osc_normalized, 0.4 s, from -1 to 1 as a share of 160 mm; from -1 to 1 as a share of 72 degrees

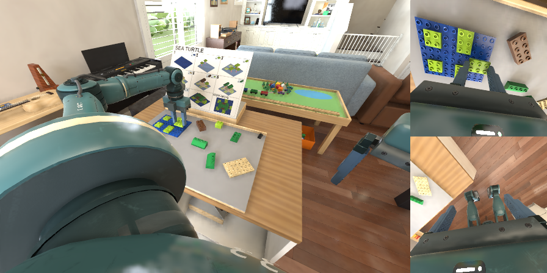R 352 -8 247, 0 0 -100, 0 -100 0, 110. L 354 611 55, 1 -2 -100, 44 -90 2, 41. Base. Head 52 40. Camera 81 67 465, 47 60 -64, 79 -61 0

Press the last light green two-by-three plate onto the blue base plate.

[0.000, 0.000, 0.000, 0.000, 0.000, 0.000, -1.00, -0.004, 0.003, -0.018, 0.001, 0.000, -0.004, 0.44, 0.000, 0.000, 0.000, 0.000, 0.000]
